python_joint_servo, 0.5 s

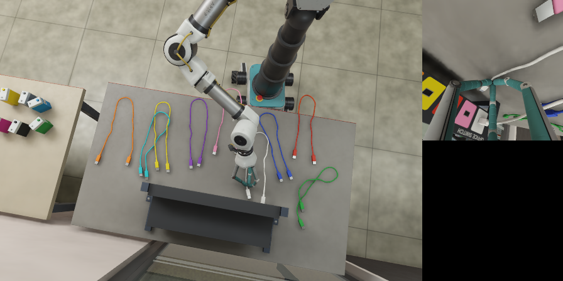R joints 41 44 -78 96 22 -46 -35, 653 -180 13, 56 16 -81, -28 96 0, 3, tips 0 -8 197, 6 5 199, -7 4 199. Torso joints 543. Base. Camera 713 -331 1218, -20 -1 -98, -3 100 0
arm.servo_j([0.722, 0.776, -1.369, 1.669, 0.389, -0.797, -0.620])
arm.gripper.move(0.003)
arm.move_thumb(0.000, -0.008, 0.197)
arm.move_index(0.006, 0.005, 0.199)
arm.move_middle(-0.007, 0.004, 0.199)
torso.move(0.543)
base.move(0.000, 0.000, 0.000)

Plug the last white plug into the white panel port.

arm.servo_j([0.723, 0.776, -1.369, 1.667, 0.390, -0.797, -0.620])
arm.gripper.move(0.020)
arm.move_thumb(0.000, -0.029, 0.199)
arm.move_index(0.013, 0.002, 0.202)
